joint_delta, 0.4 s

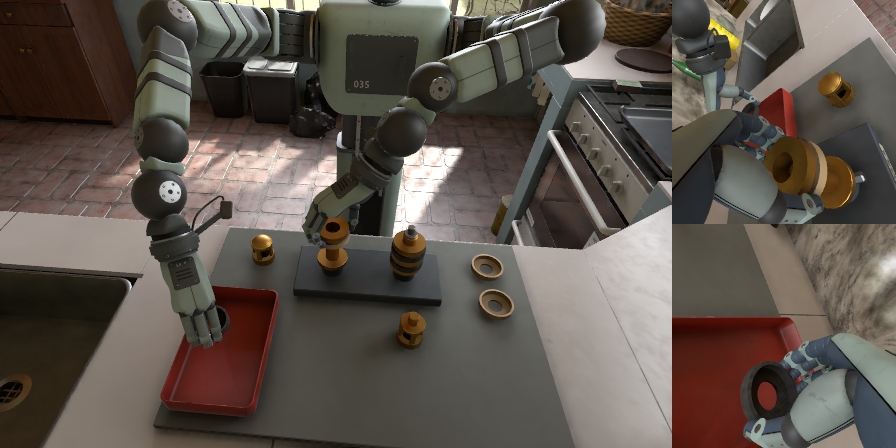R joints 115 31 36 70 19 -20 -63, 658 -243 74, 0 0 -100, 87 48 0, 51, tips 13 8 105, 17 72 106, 3 71 105, -10 66 102. L joints 116 14 67 94 35 -11 -65, 500 -67 127, 0 0 -100, -43 90 0, 51, tips 13 -9 104, 18 -73 105, 4 -73 106, -11 -67 102. Torso joints 782. Base. Camera 994 -29 610, -73 -5 -69, -8 100 1

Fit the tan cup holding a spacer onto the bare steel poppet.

R500500500501500500500485t500517498i500489499m500494499r500501500 L491499493503492511497485t501483497i500510500m500506500r500500500 B500500500
